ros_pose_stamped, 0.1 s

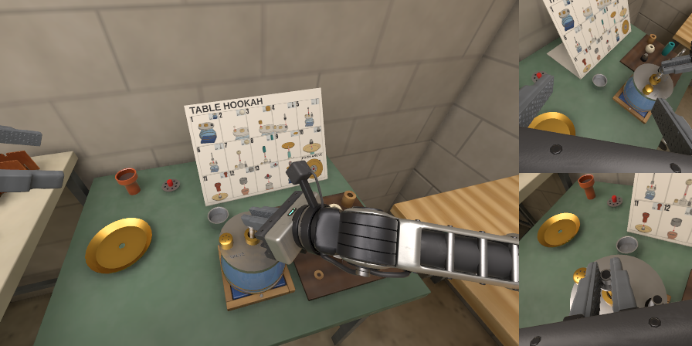R 381 13 206, 53 66 -53, 78 -63 -1, 13. L 361 290 365, 58 -58 -57, -71 -71 0, 110. Base. Head 0 43. Camera 123 0 558, 73 0 -68, 0 -100 0
right_pose: {position: {x: 0.3813, y: 0.0125, z: 0.2061}, orientation: {x: -0.789, y: -0.376, z: -0.437, w: 0.213}}
right_gripper: {position: 0.0126}
left_pose: {position: {x: 0.3605, y: 0.2898, z: 0.3654}, orientation: {x: 0.818, y: -0.340, z: 0.428, w: 0.177}}
left_gripper: {position: 0.1100}
base: {forward: 0.0000, left: 0.0000, turn_left: 0.000}
head: {pan: -0.001, tilt: 0.752}

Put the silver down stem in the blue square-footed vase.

right_pose: {position: {x: 0.3813, y: 0.0125, z: 0.1831}, orientation: {x: -0.789, y: -0.376, z: -0.437, w: 0.213}}
right_gripper: {position: 0.0000}
left_pose: {position: {x: 0.3605, y: 0.2898, z: 0.3655}, orientation: {x: 0.818, y: -0.340, z: 0.428, w: 0.177}}
base: {forward: -0.0002, left: 0.0000, turn_left: 0.000}
head: {pan: -0.003, tilt: 0.751}
